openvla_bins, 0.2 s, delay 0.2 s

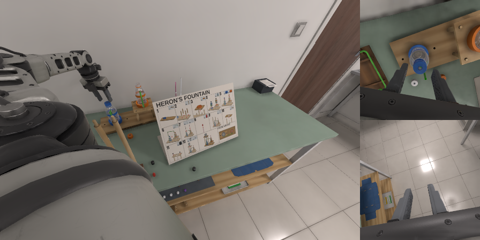R 526 253 -19, 56 53 64, 18 68 -72, 31. L -397 -112 680, 3 66 75, 99 10 -13, 48. Base. Head 45 43. Camera 574, 0 -73 -69

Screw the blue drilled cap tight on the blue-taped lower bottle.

128 128 128 128 128 128 73 128 134 134 125 126 125 111 128 128 128 128 128
